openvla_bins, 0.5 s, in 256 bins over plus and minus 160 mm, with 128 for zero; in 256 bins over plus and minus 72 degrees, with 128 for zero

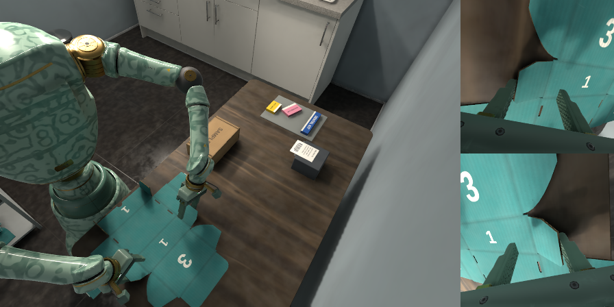R -306 365 859, 21 33 92, -57 81 -16, 61. L -156 208 988, -28 81 51, -54 31 -79, 62. Base. Camera 945, 4 -61 -79

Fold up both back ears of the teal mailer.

133 117 123 130 129 127 140 121 129 113 125 126 129 143 128 128 128
